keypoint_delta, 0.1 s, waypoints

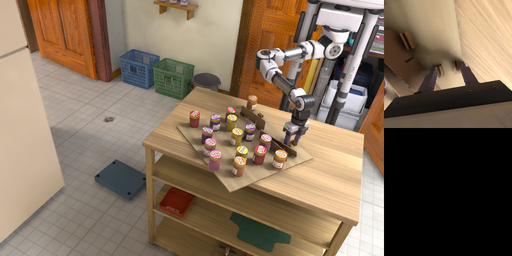R 516 918 1132, -1 100 2, 88 0 48, 54. Base. Camera 1783, 4 60 80, 100 -6 0

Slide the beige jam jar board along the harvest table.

R542500480515500495489500499 B500500500
